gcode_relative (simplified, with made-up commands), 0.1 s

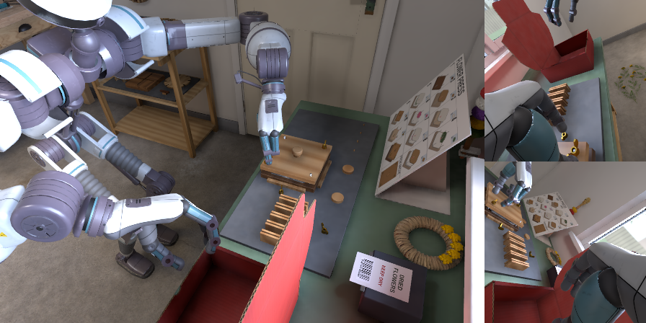R 740 -364 208, 47 0 -88, 57 76 31, 46, tips 22 25 153, 30 92 154, 6 91 154. L 710 55 106, 2 -6 -100, -46 88 -6, 25, tips 22 -27 153, 22 -90 155, 9 -54 93. Base. Camera 1015 -611 740, -38 64 -67, 89 45 -7

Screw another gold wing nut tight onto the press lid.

T1 G91 G1 X0.0 Y0.0 Z0.0 A0.0 B0.0 C0.0 S46.3
T2 G91 G1 X-0.8 Y-0.1 Z-0.1 A0.2 B0.4 C5.8 S25.0
